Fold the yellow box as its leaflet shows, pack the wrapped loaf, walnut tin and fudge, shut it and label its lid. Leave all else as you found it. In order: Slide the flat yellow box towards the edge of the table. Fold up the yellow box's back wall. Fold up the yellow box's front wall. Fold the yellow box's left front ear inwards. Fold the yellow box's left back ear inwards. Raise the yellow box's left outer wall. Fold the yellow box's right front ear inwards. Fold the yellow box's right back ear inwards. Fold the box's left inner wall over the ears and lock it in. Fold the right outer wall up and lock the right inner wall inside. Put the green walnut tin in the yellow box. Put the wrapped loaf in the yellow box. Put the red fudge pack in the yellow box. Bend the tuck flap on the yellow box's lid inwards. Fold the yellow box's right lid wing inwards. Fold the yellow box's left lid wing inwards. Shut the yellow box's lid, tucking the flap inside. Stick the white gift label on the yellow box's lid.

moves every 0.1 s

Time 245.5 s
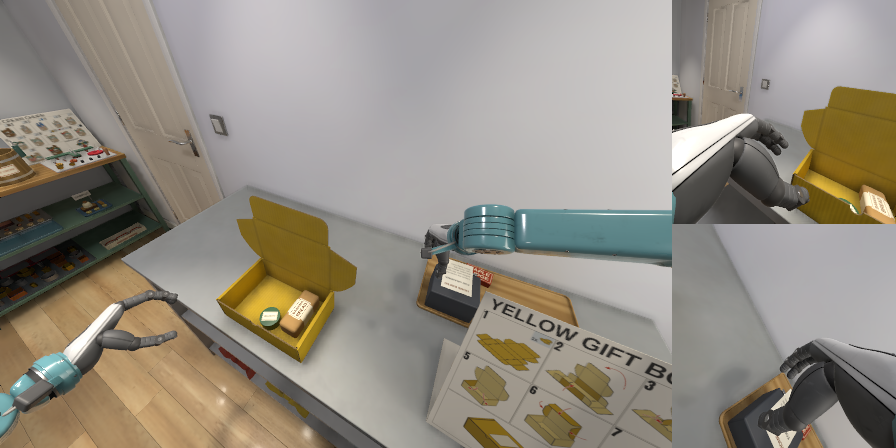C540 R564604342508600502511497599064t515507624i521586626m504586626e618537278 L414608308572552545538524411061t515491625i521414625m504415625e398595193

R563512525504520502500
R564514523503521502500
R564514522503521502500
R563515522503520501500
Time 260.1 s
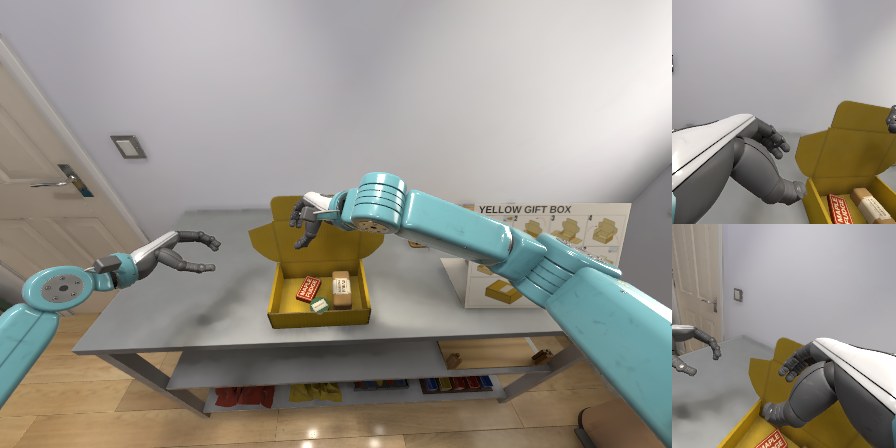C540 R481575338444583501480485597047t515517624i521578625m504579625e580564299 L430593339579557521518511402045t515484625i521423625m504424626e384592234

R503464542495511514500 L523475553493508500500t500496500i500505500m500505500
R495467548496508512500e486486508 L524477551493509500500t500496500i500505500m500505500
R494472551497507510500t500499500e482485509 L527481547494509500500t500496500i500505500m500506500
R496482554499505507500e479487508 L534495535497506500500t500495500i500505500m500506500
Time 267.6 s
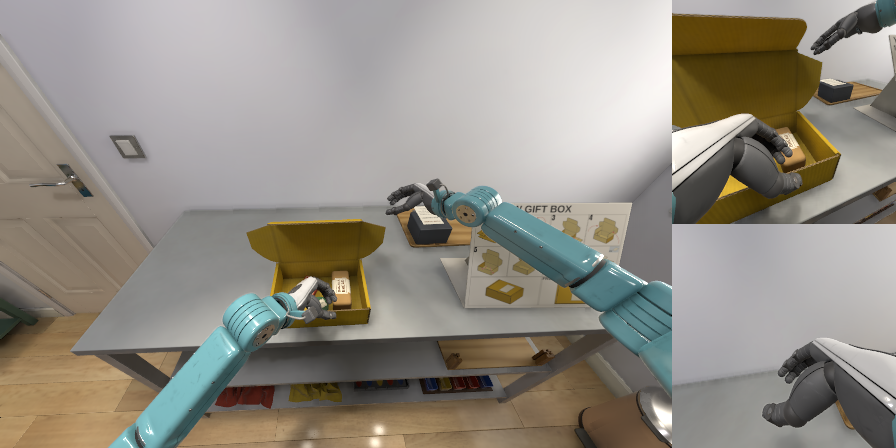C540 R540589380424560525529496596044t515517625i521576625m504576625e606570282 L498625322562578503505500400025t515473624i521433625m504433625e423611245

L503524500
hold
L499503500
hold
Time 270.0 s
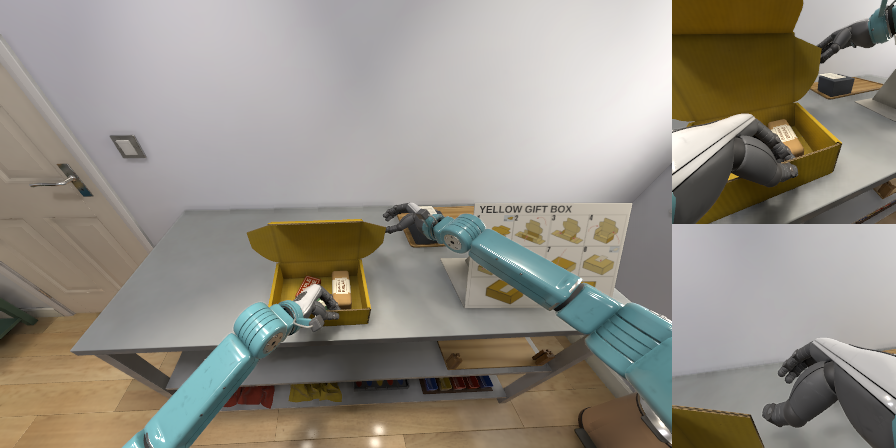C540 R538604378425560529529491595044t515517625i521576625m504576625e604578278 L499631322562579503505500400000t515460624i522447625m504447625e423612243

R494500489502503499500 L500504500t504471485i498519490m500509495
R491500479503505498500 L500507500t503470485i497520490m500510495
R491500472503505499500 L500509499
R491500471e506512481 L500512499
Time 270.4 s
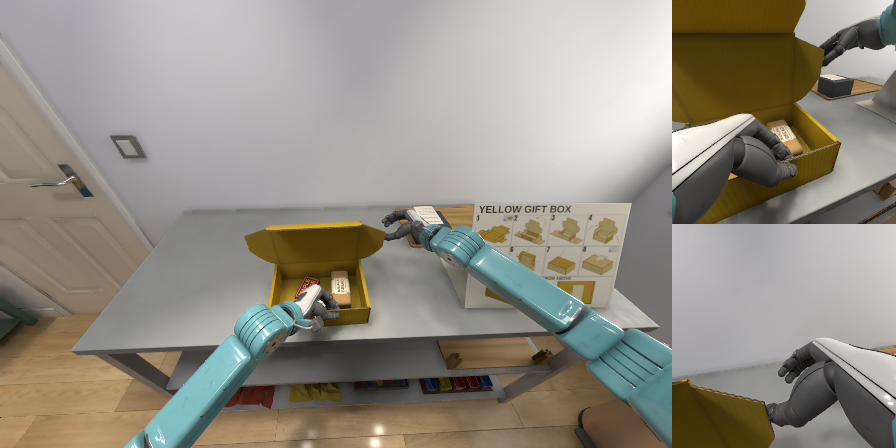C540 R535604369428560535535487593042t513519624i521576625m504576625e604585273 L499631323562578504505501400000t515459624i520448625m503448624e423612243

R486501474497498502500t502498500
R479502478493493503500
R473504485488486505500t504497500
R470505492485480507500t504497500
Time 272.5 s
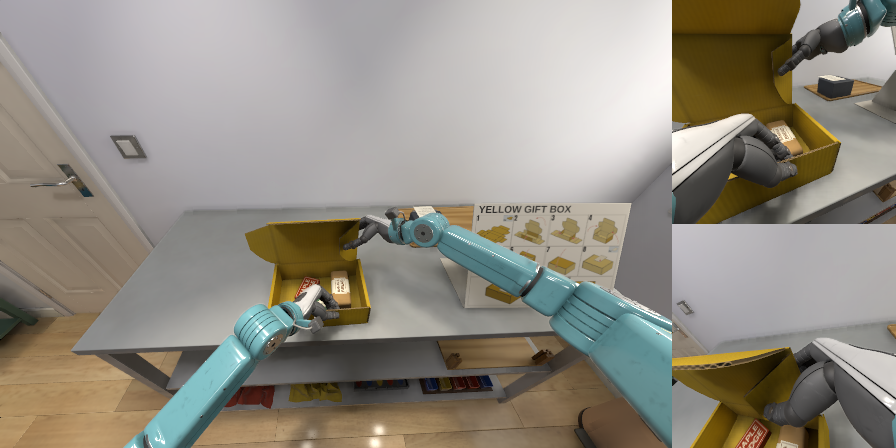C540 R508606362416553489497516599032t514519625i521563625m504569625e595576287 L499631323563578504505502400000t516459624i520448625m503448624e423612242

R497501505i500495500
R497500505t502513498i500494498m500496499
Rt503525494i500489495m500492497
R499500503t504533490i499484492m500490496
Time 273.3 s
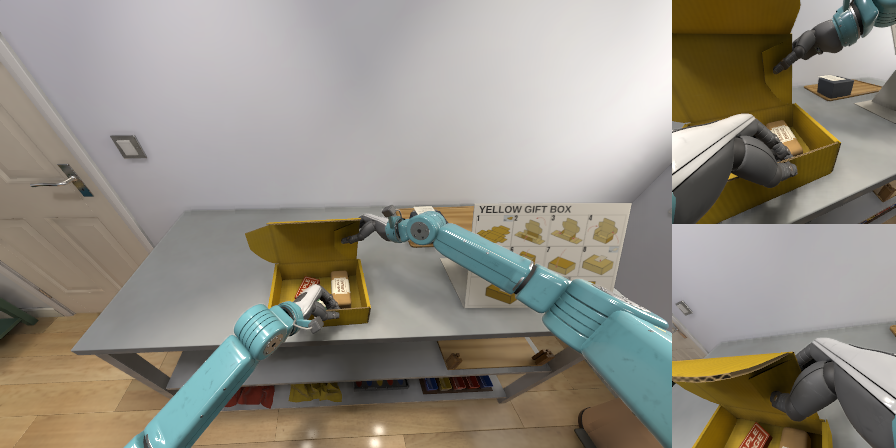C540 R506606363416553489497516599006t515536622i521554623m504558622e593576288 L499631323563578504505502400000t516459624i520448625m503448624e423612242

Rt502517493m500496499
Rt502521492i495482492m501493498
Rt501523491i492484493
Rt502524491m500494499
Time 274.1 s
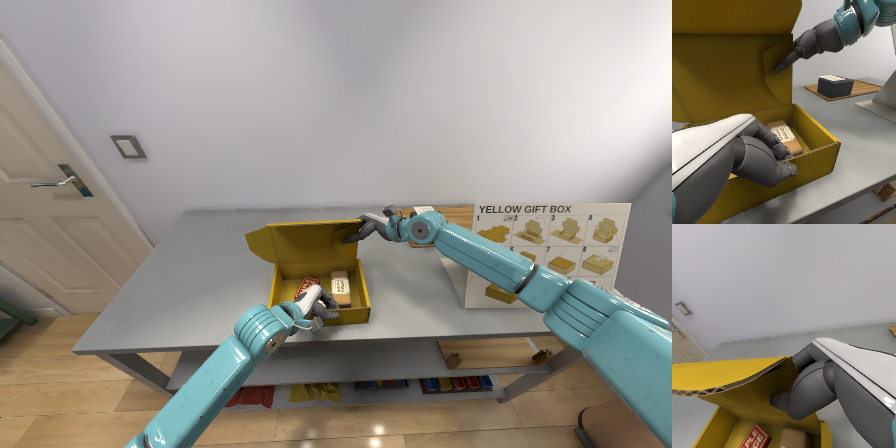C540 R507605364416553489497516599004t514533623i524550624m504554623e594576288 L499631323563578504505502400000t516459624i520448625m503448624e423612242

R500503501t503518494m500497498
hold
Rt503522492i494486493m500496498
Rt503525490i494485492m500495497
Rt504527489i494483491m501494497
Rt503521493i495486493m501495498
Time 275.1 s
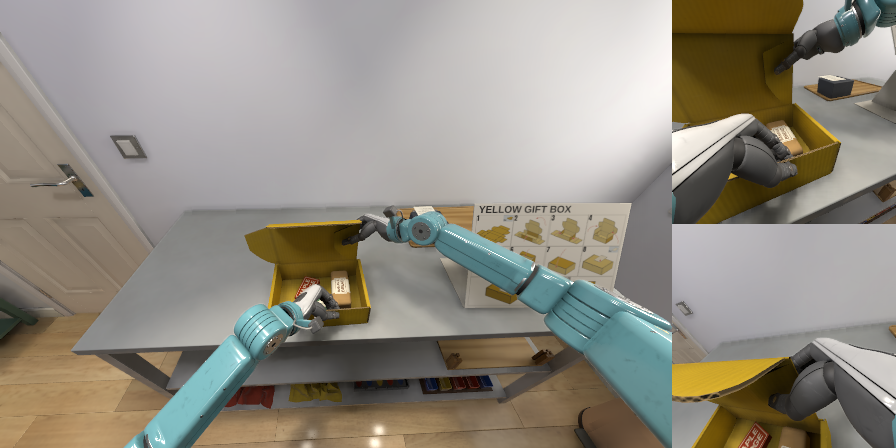C540 R507606363416553489497516599007t515531624i525551625m504555623e594577287 L499631323563578504505502400000t516459624i520447625m503448624e423612242

R507503494t500498500i502502500m500503500
R511503494t500496500i501510500m500507500
R519502495t500490500i498519499m500512500
R525501495t500484499i495526498m501520500
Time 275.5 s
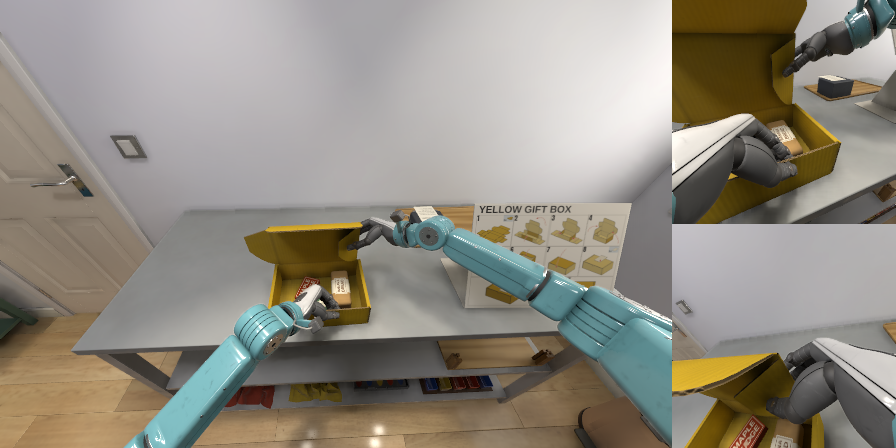C540 R512607360416553489497516599025t515524624i526562625m504565624e599577284 L500631323563578504505502400000t516459624i520448625m503448624e423612242

R527500497501502499500t501479499i497522500m501524500e519493489
R526500499502503499500t500482500i497517501m501522500e519492489
R526499500503504498500i498512501m500512500e517494489
R524500500503504498500t500497501m499503501e515496488
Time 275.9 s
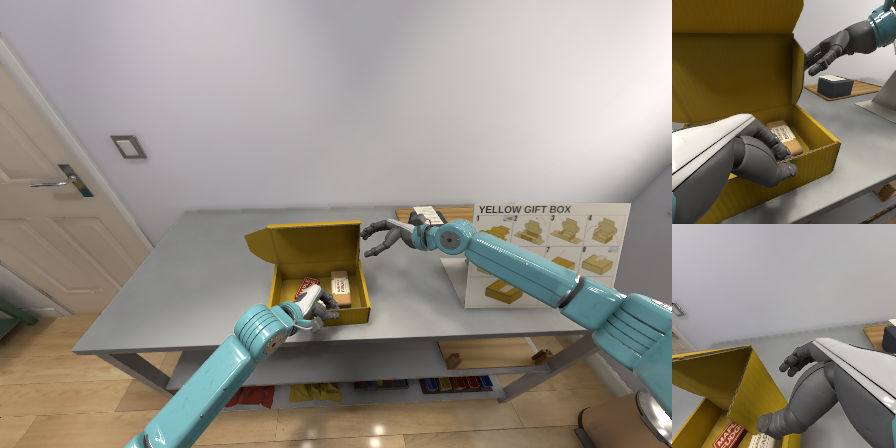C540 R523607359417555494501513599072t515503624i522587625m505591624e606574279 L499632323563578504505502400000t516459624i520447625m503448624e423612242

R515499501502503499500i499503500
R506501501
hold
hold
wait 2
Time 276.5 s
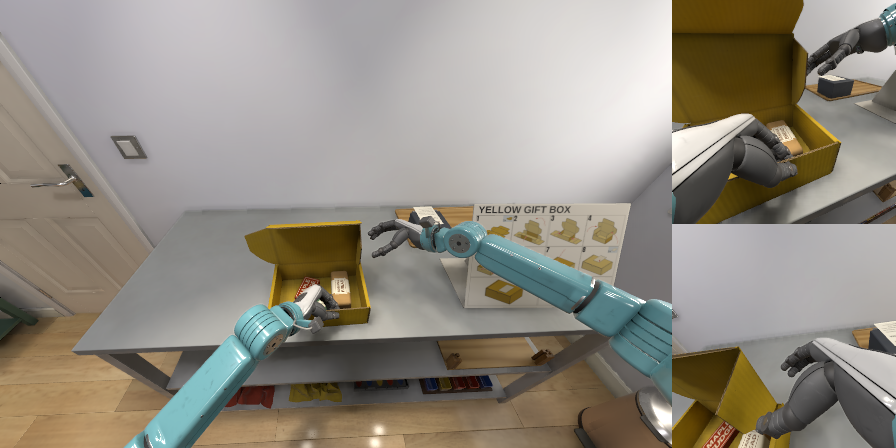C540 R527607359417556497504511599073t515503625i521590625m504590625e609574278 L499632323563578504505502400000t516459624i520447625m503448624e423612242

hold
R499500502
hold
R500500501
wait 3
Rt500504500i500495500m500495500 L500510499t501485494i500511496m501504498
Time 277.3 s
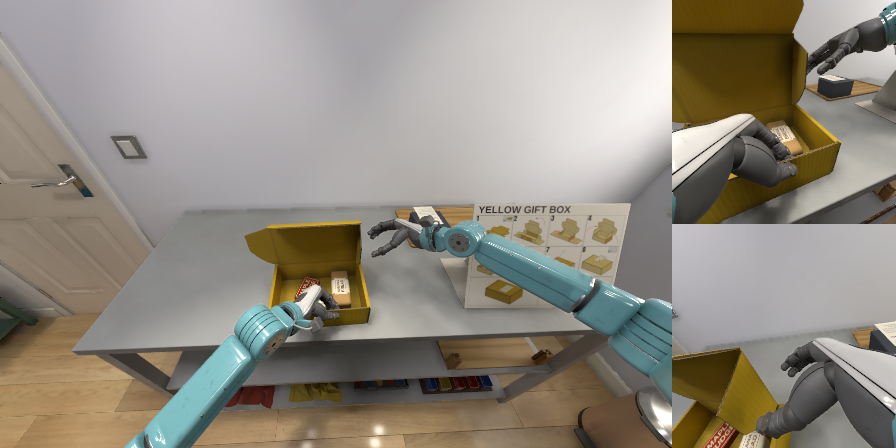C540 R527606359417556497504511599073t515503625i521590625m504590625e609574278 L499632323563578504505502400000t516459624i520447625m503448624e423612242

R500501497 L500507499t499500500i500501500m500501500
R501504478502499497500i500495500m500495500 L500500499t500501500i500499500m500499500
R502508457504498495500t500503500i500495500m500495500 L500492499t500501500i499499500m500499500
R501509445505497494500t500503500i500495500m500495500 L500477499500498501500t500501499i499498499m500498499
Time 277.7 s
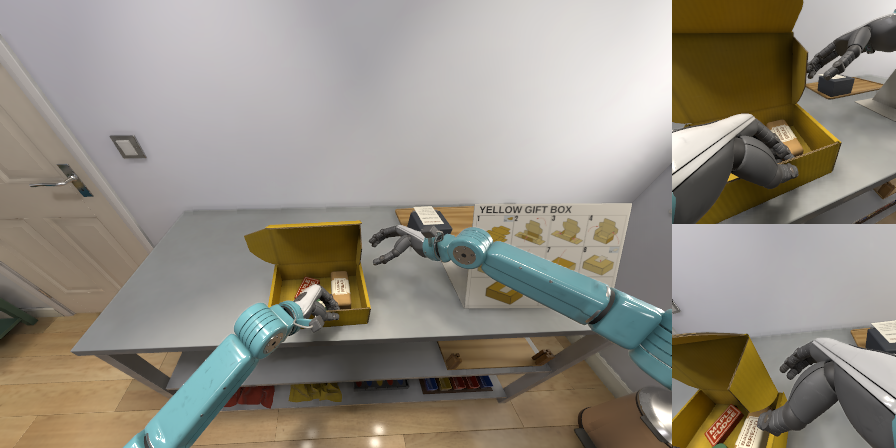C540 R527608350419559498503509600063t515507625i521584625m504584626e613574272 L499631322562579503505500400001t515462624i520445626m503446625e424612242

R497509445505497494500t500503500i500495500m500495500 L497467497500497500500t500502499i500498499m500498499
R486510453504496494500t500503500i500495500m500495500 L478472488501497497500t500509500i500491500m500491500
R474511462503496493500t500504500i500495500m500495500 L457483480502497494500t500514501i501486501m501485501
R460511471503495492500t500504500i500495500m500495500 L444491482503497494500t500517501i501483501m501483501
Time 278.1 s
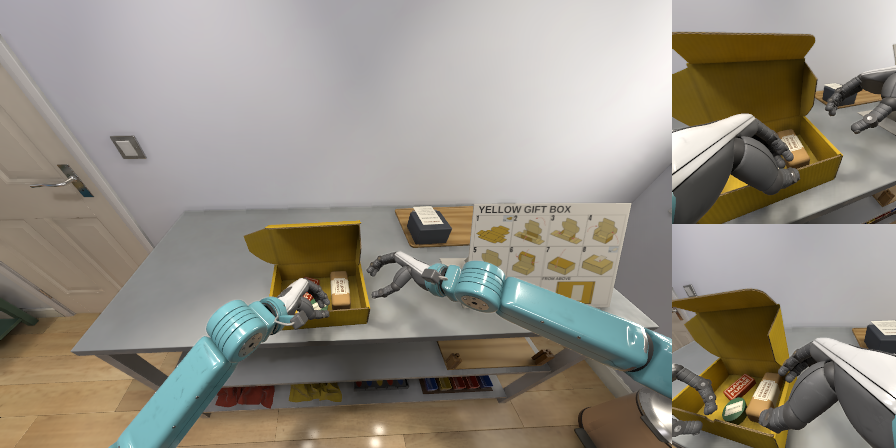C540 R522613330425567498499502600052t515511625i521578625m504578626e616578262 L490620318564576507509501400017t515469624i520437625m503437625e417611238

R451512478502495492500t500504500i500495500m500495500 L441494491503496495500t500513500i501487500m501487500
R448513484501496493500t500504500i500495500m500494500e462529518 L440497500502495497500e451478476
R449513488501497493500t500504500i500495500m500494500e458526519 L440499506502495498500
R449513491501498494500t500505500i500495500m500494500e454524517 L440498511502495497500
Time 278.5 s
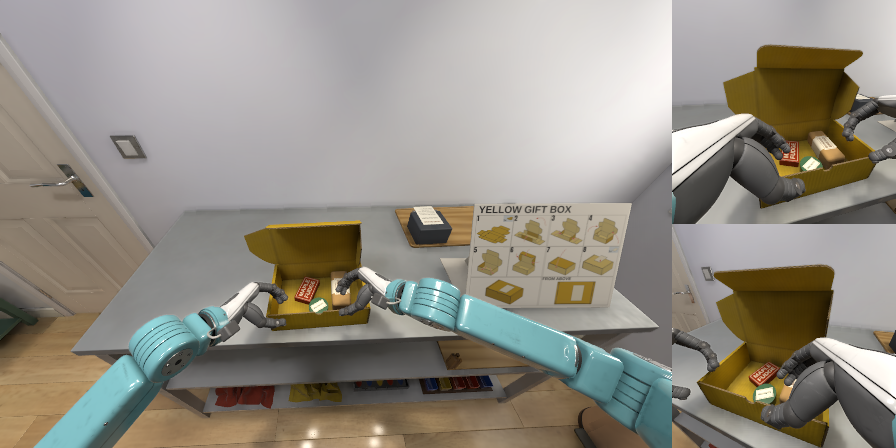C540 R501618322433574495493500600041t515515625i521572625m504571626e601590269 L465617317568572514516505401042t515482624i521424626m504424625e397603227

R451513495501499495500t500505500i500495500m500494500e453521515 L442496516501495497500
R456515498500500496500t500505500i500495500m500494500 L447493525500495497500
R464518499500500497500t500506500i500495500m500494500 L452490534500495497500
R479523499500500498500t500506500i500495500m500494500 L457488540500494496500
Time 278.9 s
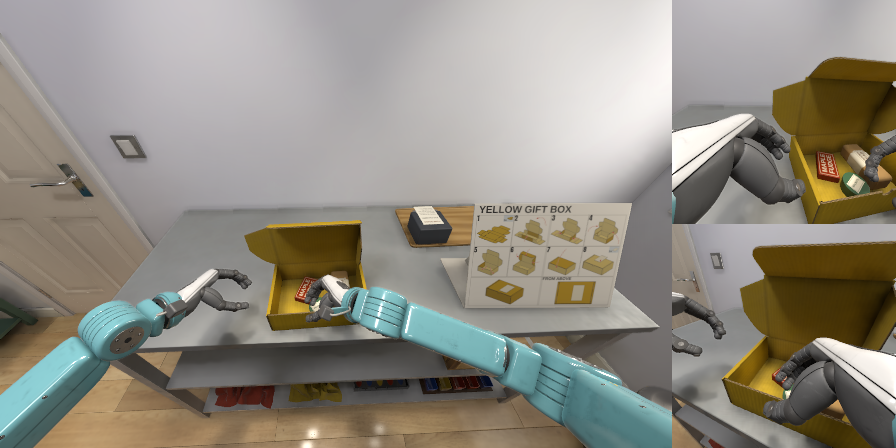C540 R483624321438578495493500600028t515521625i521565625m504563626e583598273 L443614327570569520523504403043t515482624i521424626m504424625e384592228

R493526499t500506500i500495500m500494500 L462487542500494496500
R500517500t500506500i500495500m500494500 L473488545501494497500
R501507500t500506500i500495500m500494500 L482488549502495497500
R501501500t500506500i500495500m500494500 L488489551503495497500
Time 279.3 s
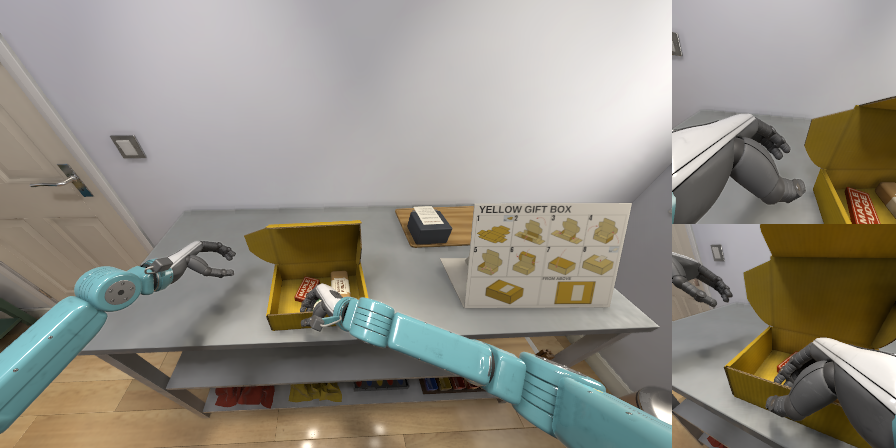C540 R481631321439579495492500600014t516529625i521559626m504556626e581600271 L431609347572564526531504405043t515482624i521424626m504424625e384590241

Rt500506500i500494500m500494500 L491489551504494497500
Rt499506500i500494500m500499499 L501491546505493499500
Rt499506500i500494500 L509493539505493500500
Rt500506499 L509496523504495501500
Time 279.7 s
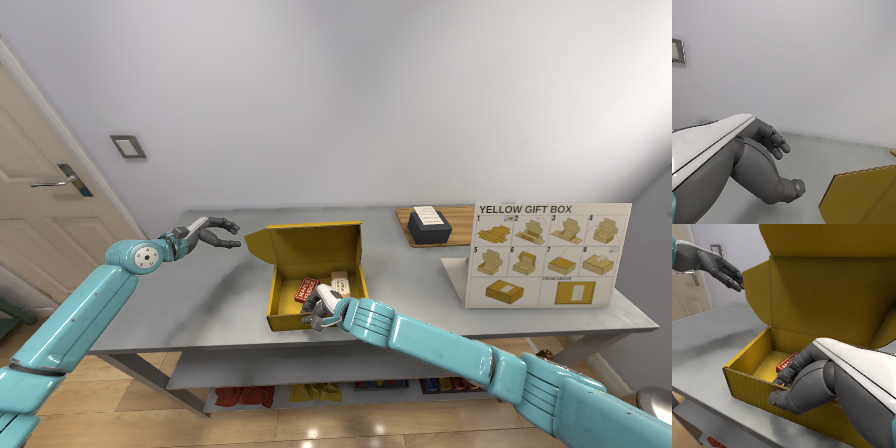C540 R481631321439579495493500600003t515536625i521553626m504553625e581600271 L430604366571561536539509408043t515482624i521424626m504424625e393591256

Rt500507500 L505499508
Rt501507498i500494498m500498499 L501500501
Rt502518493i499486494m501494497
Rt504528486i498479489m501490495
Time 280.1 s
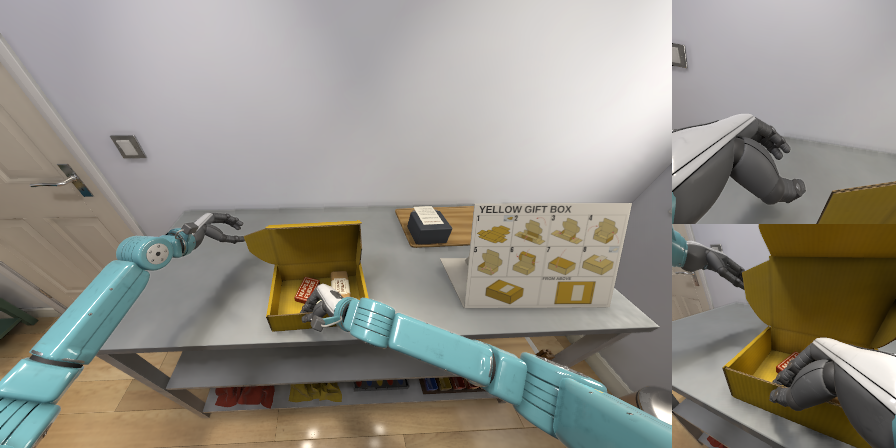C540 R481631321439579495493500600000t515538625i522551626m504553625e581600271 L431604369570560538541511409043t515482624i521424626m504424625e395592258

Rt504530485i497478489m501490495 L502500499
R500503500t504530485i497478489 L512500498501499500500
R500506500 L522500496502497501500
R500509500 L521501489502496501500
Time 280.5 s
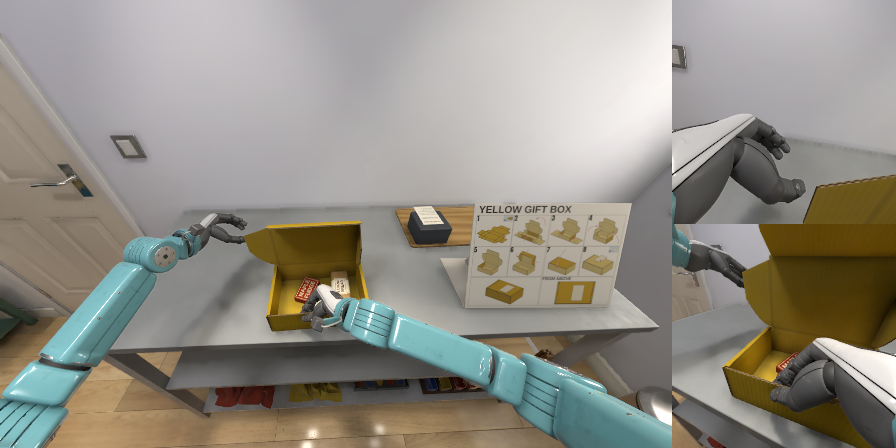C540 R481632321438578495492500600000t516539624i521551626m505551624e581601271 L436604368569560541542512410043t515482624i521424626m504424625e398595257

R500512500 L513501482502495501500
L510501478500497500500
L513501477498500498500t500502501
L518502481495504497500
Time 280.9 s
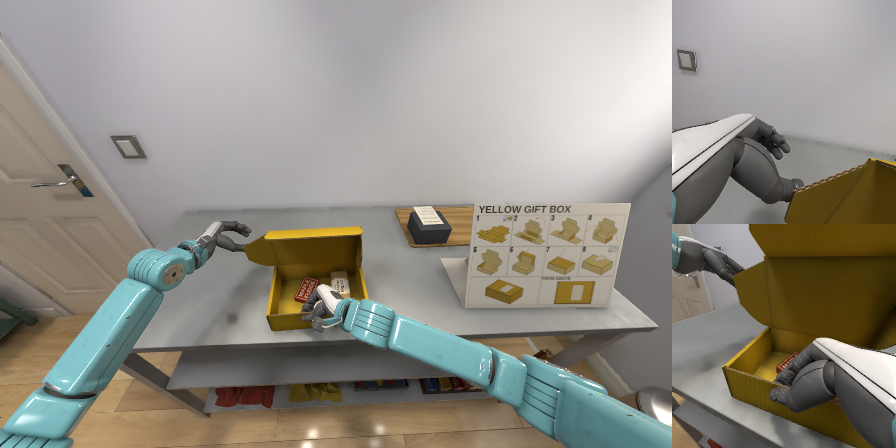C540 R481632321438578496492499600000t516539624i521550626m505551624e581601271 L441604360567560544546513412042t515481624i521424626m504424625e400600250

L522504486493509496500
L525505493489515493500t501503500
L527505499487519491500
L528505503487519491500
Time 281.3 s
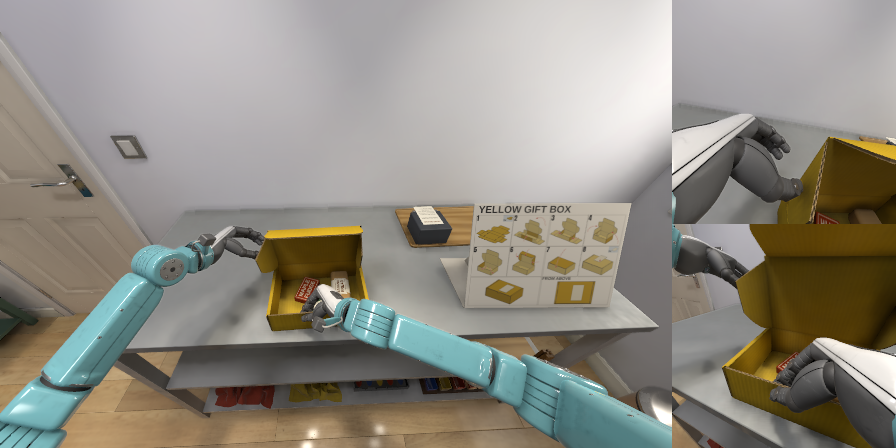C540 R481632321438578496492499600000t516539624i521550626m505551624e581601271 L451606355579558521528496404040t513480624i521424626m504424625e397596255

L527504505488517492500t503506500
L518502504493511494500t504506501
Lt504504500
hold
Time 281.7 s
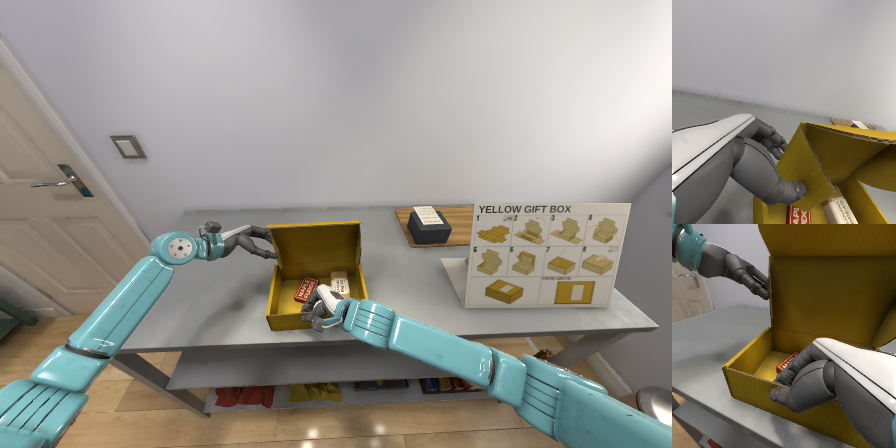C540 R481632321437578496492499600000t516539624i521550626m505551624e581601271 L459606355585553501511484402046t515485625i521424626m504424625e400593262

hold
L500501501t502500500
L505501502t500495500i500505500m500504500
L513500504t500494500
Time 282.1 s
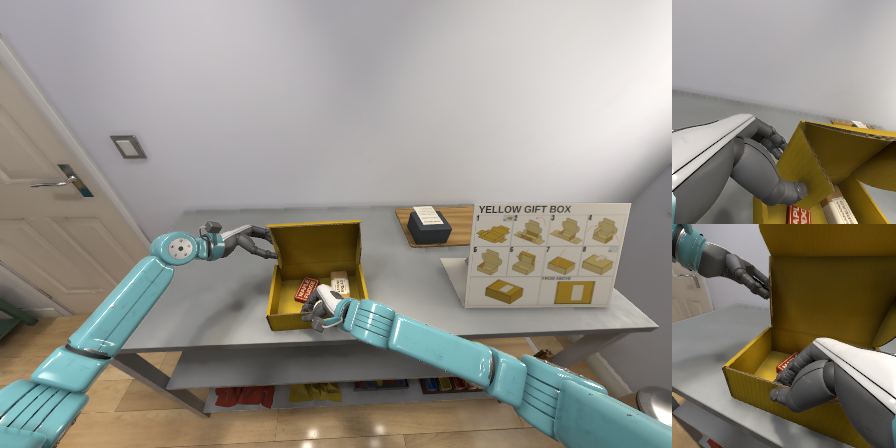C540 R481632321438578496492499600000t516539624i521550626m505551624e581601271 L459606355585553502512484402045t516485624i521425626m504425625e400594262

L516500505t499495500i500505500m500504500
L512500505t500501500i500506500m500504500
L508500505t500502500i500506500m500504500
L505500505i500506500m500504501
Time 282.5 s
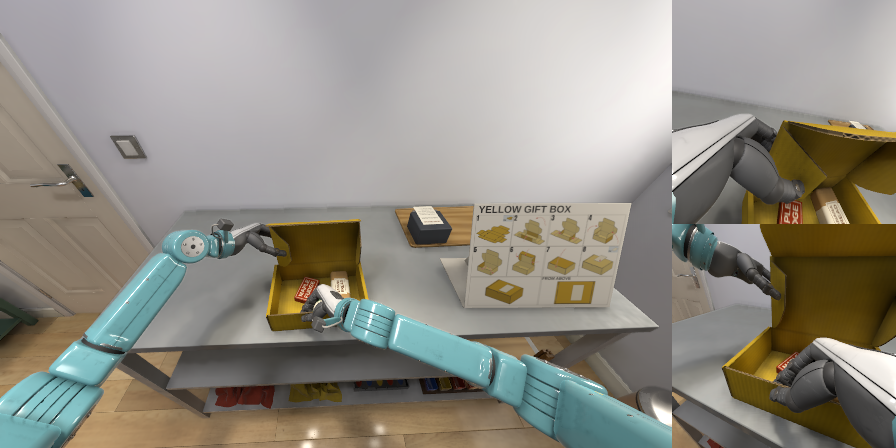C540 R481632321438578496492499600000t516539624i521550626m505551624e581601271 L465606357585553502511484402036t514483624i521433626m504430625e403594265

L504500505i500506500m500504501
L504500505i500506500m500505500
L504500505i500506500m500506500
L503500505i500501500m500506500
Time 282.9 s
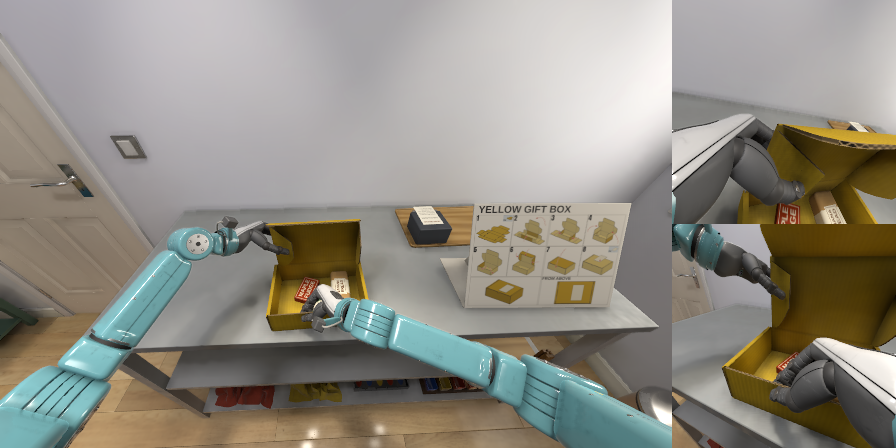C540 R481632321438578496492499600000t516539624i521550626m505551624e581601271 L466606358585553501511484402031t513483624i521439626m504436625e405594266

L502500505m500505500
L502500505
L502501504t502486498i499509497m500503498
L501501503t503474495i499517494m501506497
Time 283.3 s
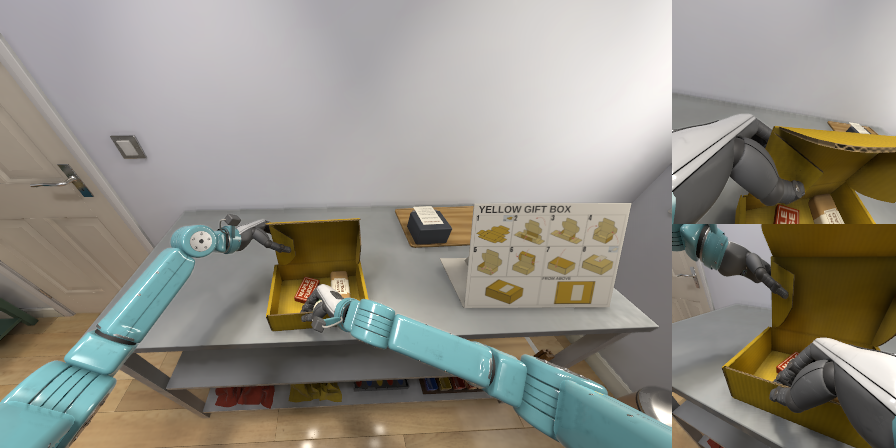C540 R481632321438578496492499600000t516539624i521550626m505551624e581601271 L467605360585553502511484402026t514482624i521441625m504440625e406593268

Lt504468491i499521491m501509495
Lt502479494i499515494m500506497
Lt501483494i498517493m500508498
Lt502482494m500508498
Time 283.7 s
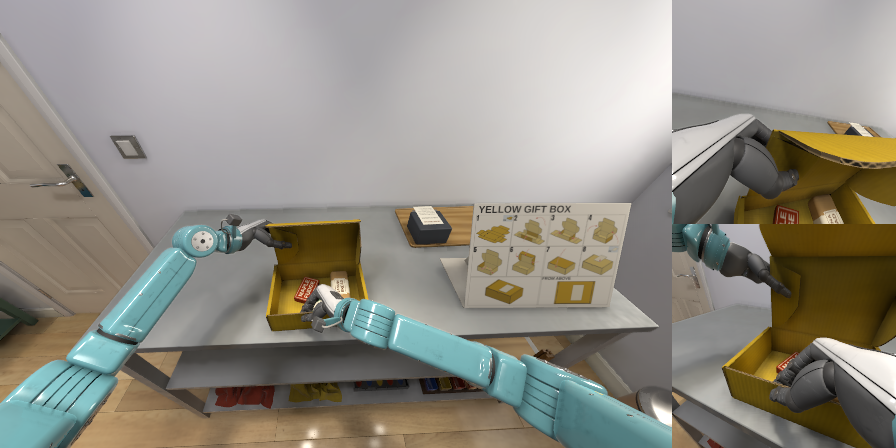C540 R481632321437578496492499600000t516539624i521550626m505551624e581601271 L467606360585553502512484402005t515467622i521449623m504445623e406593268

Lt502482494i499518493m500509498
Lt501486496i498513495m500506498
Lt501485495
L500500501499500500500t501484495
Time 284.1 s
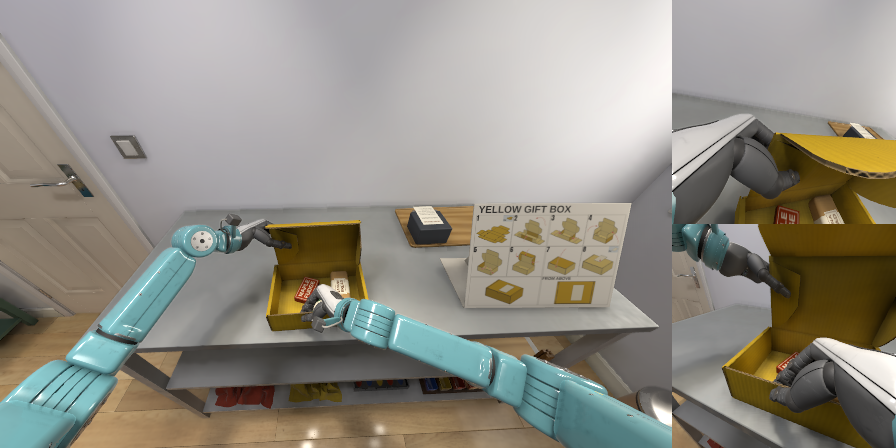C540 R481632321437578496492499600000t516539624i521550626m505551624e581601271 L467606360585553502512484402004t515469623i523452624m504447624e406593268

L500500501t501482494m501506497
Lt501479492i496513493m501507496
Rt502523490i498484493m500494497 Lt501483495i496512494m500505497
R500509499t500508497i499494498m500498499 L500500500t500494498i499504498m500502499
R500506499t500499500i500501500m500501500 L499500499t500501500i501500500m500499500
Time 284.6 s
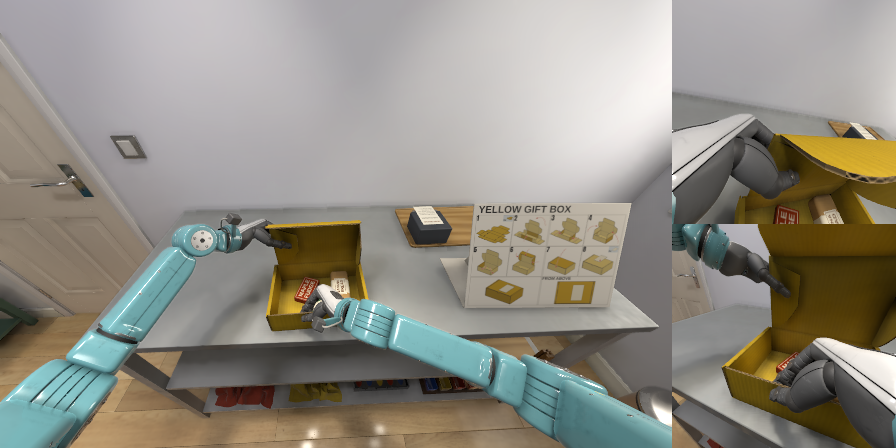C540 R481632321438578496492499600000t516539624i522551626m505551624e581601271 L467605360585553502512484402005t514470623i522452624m504447624e406593268

R500499499t500499500m500501500 L498501497t501502500i501499500m500498500
R500490499t500498500i500503500m500502500e501495506 L496501495i501498500m500498500
R499476499t500498500m500502500e501492510 L494502492t500502500i501498500m500498500
R503468499500500499500t500495500i500507500m500506500e503489512 L490502491t500504500i501493500m500493500
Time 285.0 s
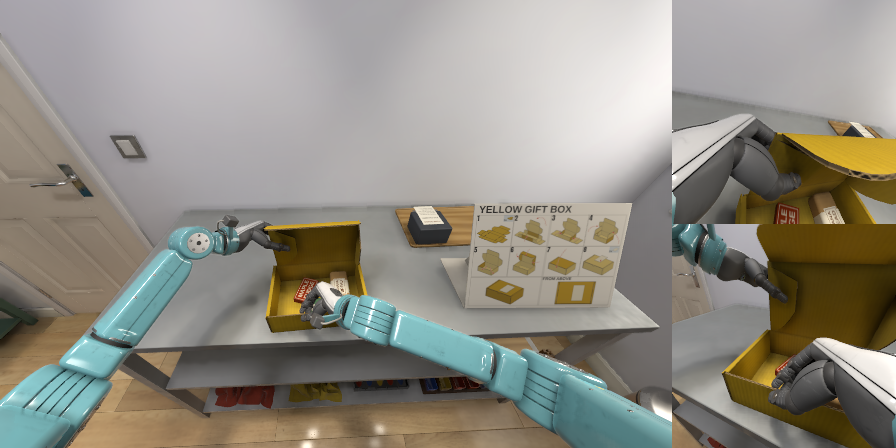C540 R481627321438579495493500600004t516535624i521554626m505554624e581599273 L466606358585553502512484402012t514474623i524448625m504444625e405594266

R523475504499501494500t499490500i500513500m500512501 L483502490t501510500i500481499m500489499
R546485511499502488500t499486500i500514500m499514501 L477502490t501516500i498477499m500483499
R559491515498503486500t499484500i500518500m499515501 L475501492501498501500t501519500i498474499m500478499
R560493515498503486500t500483500i500518500m499516501e535474505 L475499494503496502500t501512500i498487500m500484500
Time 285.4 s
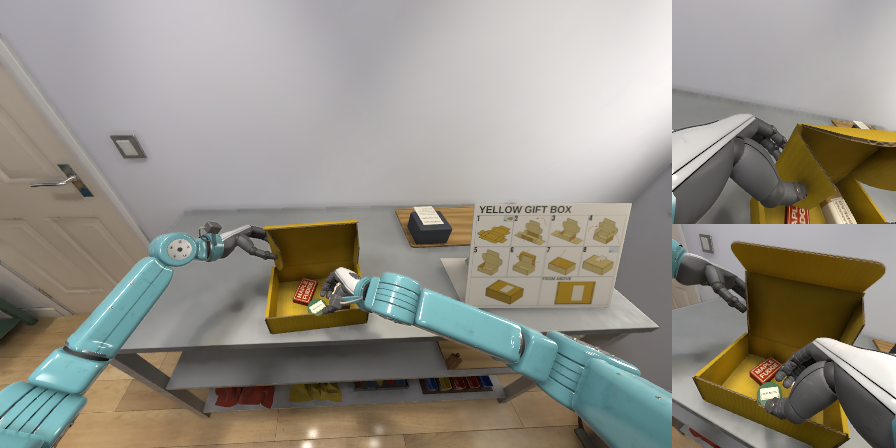C540 R498620324450586496496502600033t515522625i521569626m505569625e591592276 L457606354585553503513484402050t515490624i523424624m504425624e399594260

R556495515498503486500t500487500i500515499m500516500e531474504 L475499495503496503500t500503500i498496501m500494501
R550498517498502487500 L476496496502497503500t500496500
R536507520498502491500t500497500 L485475501500501504500t500494501m500502501
R522515523499501495500 L496454506497505506500t500494500i500501500
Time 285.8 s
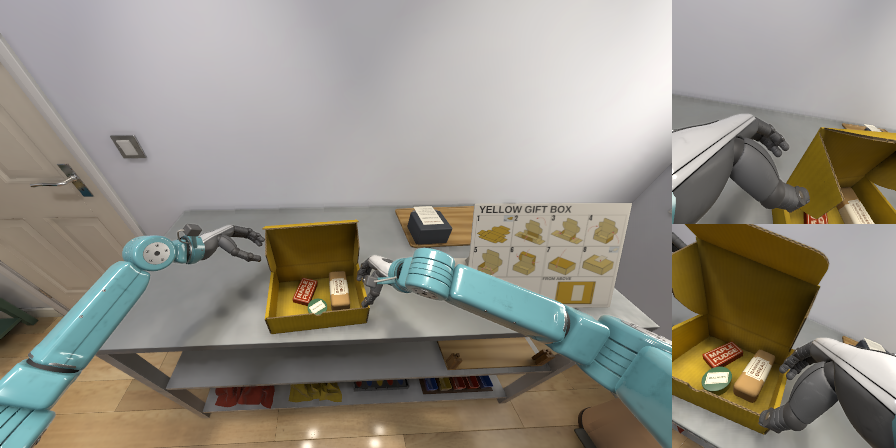C540 R519619331465593495500506600060t515509625i521584625m505584625e602583277 L448602353582557507517488402056t515491624i521420625m504419625e394591258

R510518519 L503442510495507507500t500495500
R504517512 L506443511494508506500
R500515504 L517451513496506504500
R499512501 L530462514498504503500
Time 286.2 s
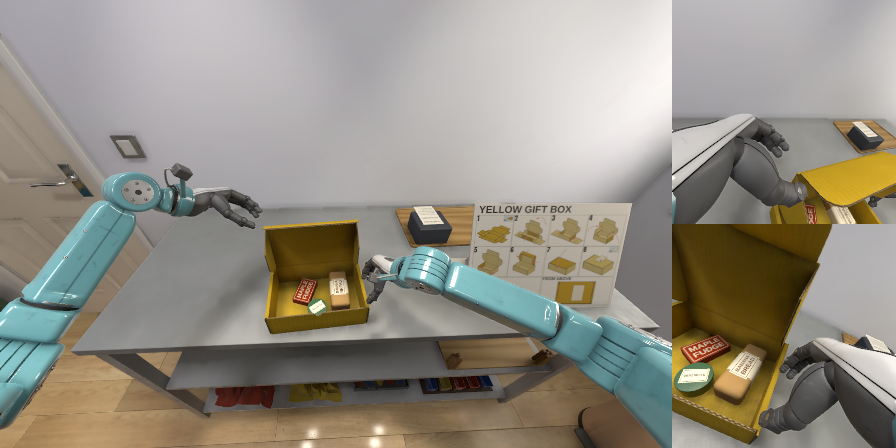C540 R522626337466594495500506600060t515509625i521583625m505585625e601584277 L451579357577564495509482402051t515486624i521420625m504420625e395578273

R499510499 L543481512
Ri499502501 L551497509
L554508506
Ri499503501 L551511504
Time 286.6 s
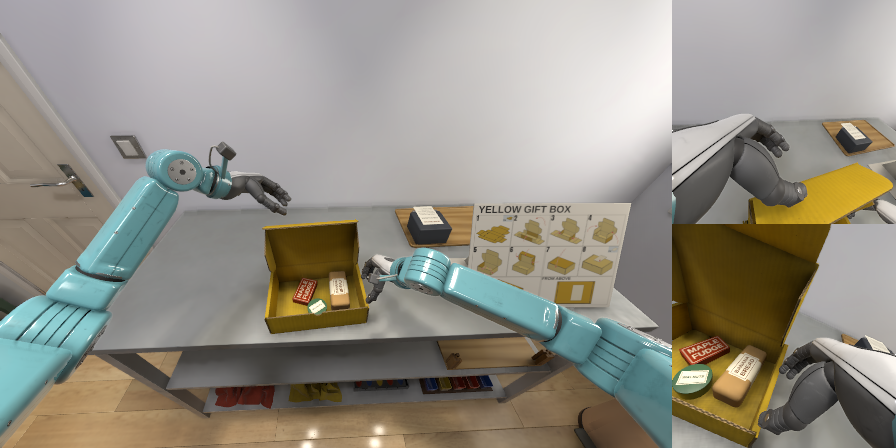C540 R521626338466594496500504600061t515508625i522582625m505585625e601584276 L471576361576565493507482402051t515486624i521420625m504420625e406576283

R499510498t500502500 L533508502
Ri499504501
hold
Ri499505500
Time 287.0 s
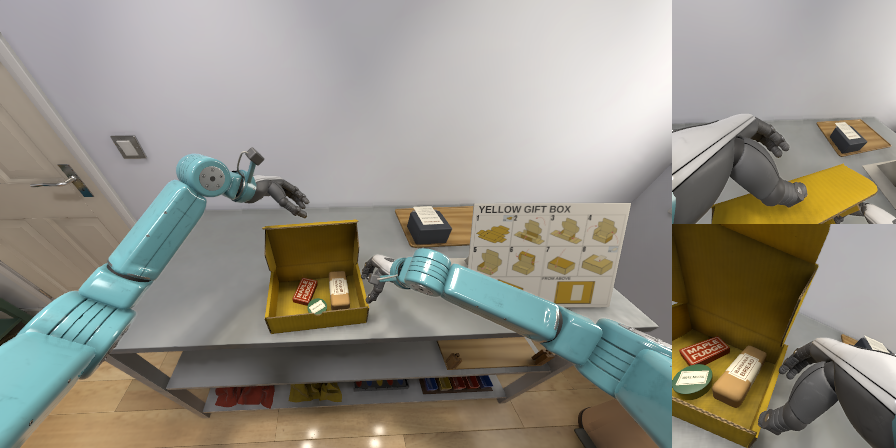C540 R521626338465594497500504600060t515508625i521582626m505585625e601584276 L480577361576565494507482402051t515486624i521420625m504420625e411577285

Ri499506500
Rt500503499
Ri499506500
L499502503
Ri499507500
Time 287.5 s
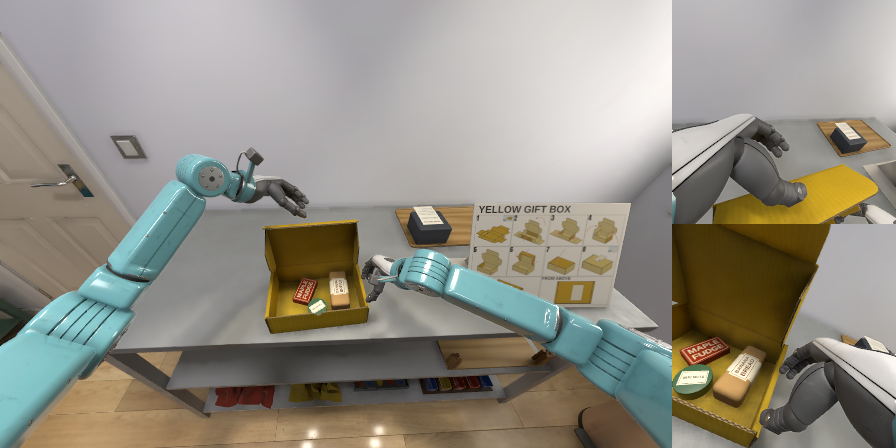C540 R521626338465594497500503600058t515510624i521583625m505585625e601584276 L479577361576565494507482402051t515486624i521420625m504420625e411577285

hold
Rt499500501
Ri499508500
hold
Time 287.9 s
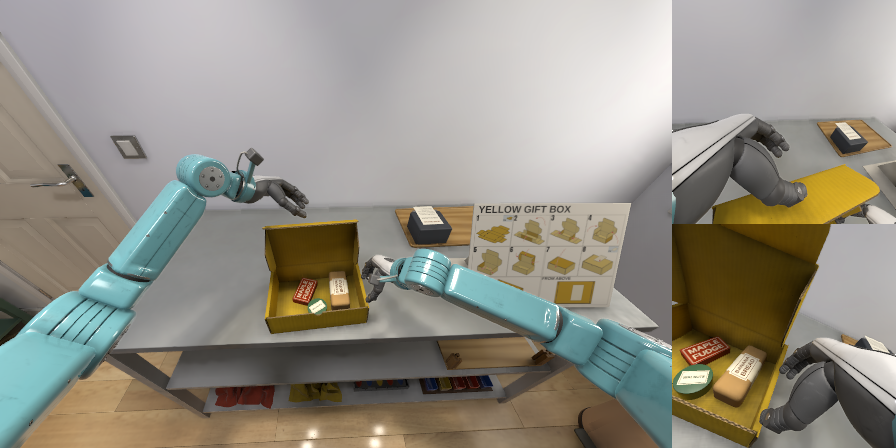C540 R521626338465594496500504600058t515511624i521583625m505585625e601584276 L479578361576565494507482402051t515486624i521420625m504420625e411577285

L499503496500500501500
Rt499499500i499509500 L499508486500499502500
Rt499498500 L498512477501498503500
L499513474502499504500
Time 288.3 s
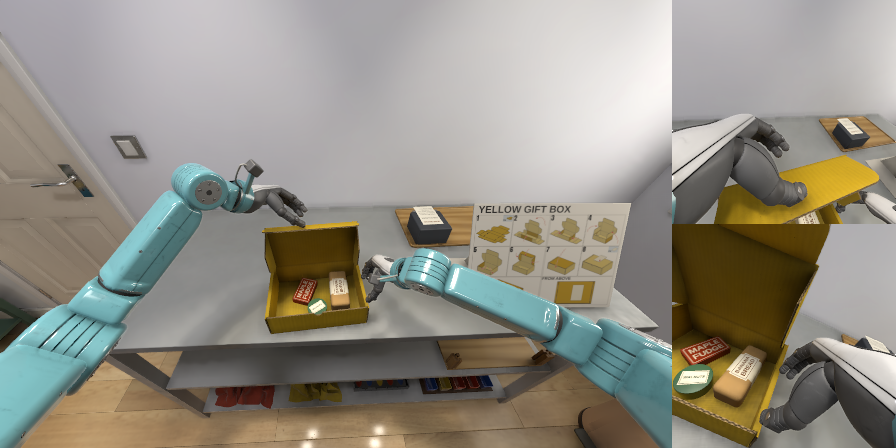C540 R521626338465594496500504600058t515511624i521583625m505585625e601584277 L479581354574567496510484402051t516486624i521420625m504420625e408580282

L500515474501500505500e486509485
Rt500497500i499509500 L502517475501500506500e488507486
Ri499510500 L503519477502501506500
L503521480502501506500
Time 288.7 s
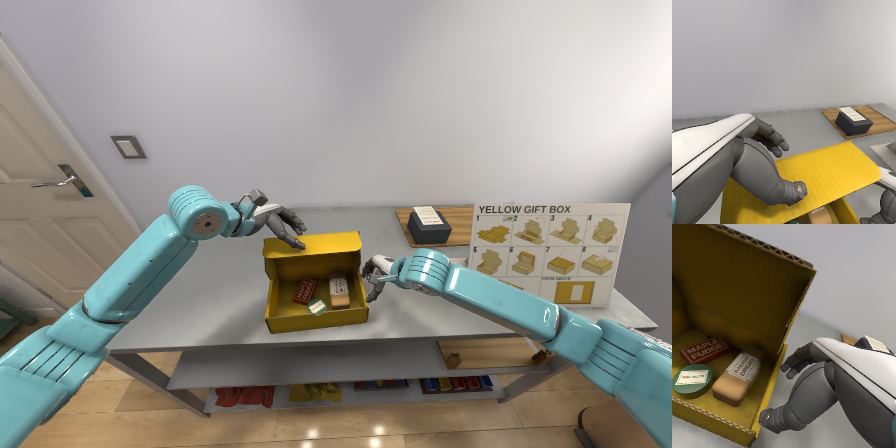C540 R522626338466594496500505600063t516510624i520591625m505585625e601584276 L479588344568573498511488401050t516485624i521420625m504420625e403584275

Rt499497500i500501500 L502525484501501506500t498502500
Rt498498500i501494500 L502527488501501506500t498502501
Ri501493500 L502530490505501507500t497501500m500501500
Rt497498501i501495500 L502530490513500509500t497498500
